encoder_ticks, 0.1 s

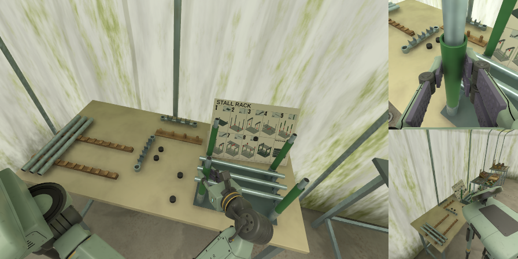R joints 83 73 -44 88 -51 99 -47, 643 -231 217, 37 84 -41, 92 -40 1, 25. Torso joints 569. Base. Camera 313 -408 781, 57 44 -70, 67 -74 9
2993,2873,1551,3053,1467,3169,1510,25,569,0,0,2048

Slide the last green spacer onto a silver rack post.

2992,2871,1549,3053,1464,3170,1508,0,569,0,0,2048
